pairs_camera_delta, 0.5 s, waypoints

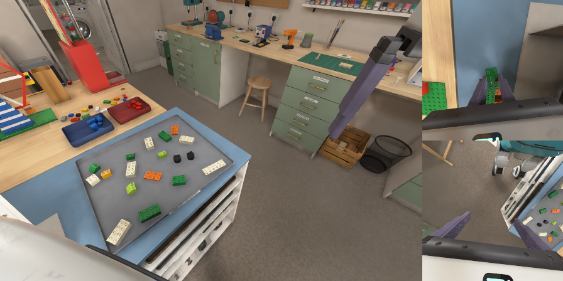R 269 -2 257, 0 71 71, -94 -24 24, 128. L -733 261 446, 0 71 71, 85 37 -37, 30. Base. Head 20 45. Camera 1368, 0 -71 -71

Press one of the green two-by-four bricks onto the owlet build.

R: position x=+0 y=+0 z=+0 rotation rx=+0.0 ry=+0.1 rz=-0.1 | L: position x=-75 y=+44 z=-31 rotation rx=+0.0 ry=+8.7 rz=+9.3 grip=-30 | base forward=+0 left=+0 turn_left=+0.0 | head pan=-0.1 tilt=+0.0
